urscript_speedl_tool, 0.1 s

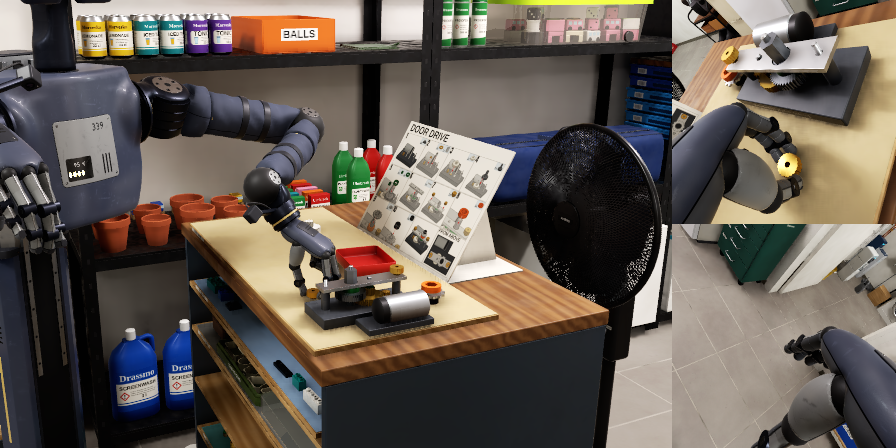R -373 284 910, 0 100 0, 82 0 -58, 96, tips 15 -12 123, 21 106 124, 4 106 125, -13 107 122, -28 104 102. L -43 563 1419, 0 100 0, -96 0 27, 19, tips 16 -30 124, 24 -64 125, 7 -63 125, -10 -43 56, -22 -42 51. Base. Camera 590, 0 29 96, 100 0 0

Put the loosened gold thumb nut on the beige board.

speedl(in_tool([0.000, 0.000, 0.000, 0.00, 0.00, 0.00]), a=5) # right
rq_move(0) # right
set_thumb([0.000, 0.000, 0.000]) # right
set_index([0.000, 0.000, 0.000]) # right
set_middle([0.000, 0.000, 0.000]) # right
set_ring([0.000, 0.000, 0.000]) # right
set_little([0.000, 0.000, 0.000]) # right
speedl(in_tool([0.000, 0.000, 0.000, 0.00, 0.00, 0.00]), a=5) # left
rq_move(194) # left
set_thumb([-0.002, 0.017, 0.003]) # left
set_index([0.001, -0.024, 0.002]) # left
set_middle([0.000, -0.023, 0.003]) # left
set_ring([0.000, 0.000, 0.000]) # left
set_little([0.000, 0.000, 0.000]) # left
set_base([0.000, 0.000, 0.00])
